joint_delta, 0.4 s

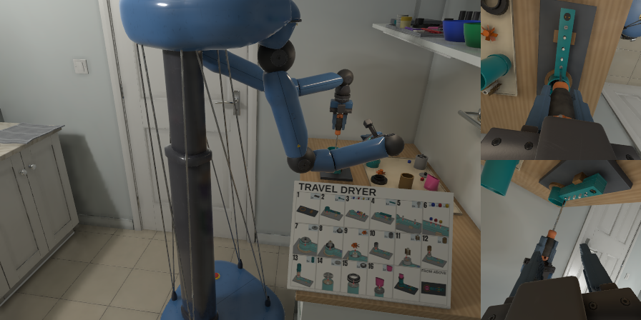R joints 39 10 94 72 -103 68, 512 -297 1021, 47 81 -34, -81 26 -52, 56. L joints -33 56 43 0 -100 -113, 621 -131 1025, 0 0 -100, -57 82 0, 32. Torso joints 738. Base. Camera -721 -939 1547, 61 67 -42, 74 -67 0

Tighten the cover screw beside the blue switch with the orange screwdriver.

L500506489500504989469 B500500500
